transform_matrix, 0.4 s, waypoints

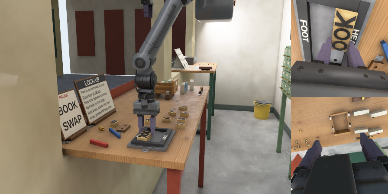R 446 -294 550, 0 0 -100, 0 -100 0, 94. L 218 524 37, -1 0 -100, 100 1 -1, 37. Base. Camera -73 1505 395, 28 -94 -21, -96 -29 -1
right matrix: 1.000 0.000 0.000 0.446 0.000 -1.000 0.000 -0.294 0.000 0.000 -1.000 0.550; gripper: 0.094
left matrix: -0.007 1.000 -0.006 0.218 1.000 0.007 -0.004 0.524 -0.004 -0.006 -1.000 0.037; gripper: 0.037
base: 0.000 0.000 0.000

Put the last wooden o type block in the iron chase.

left matrix: -0.001 1.000 0.001 0.218 1.000 0.001 0.002 0.524 0.002 0.001 -1.000 0.037; gripper: 0.052
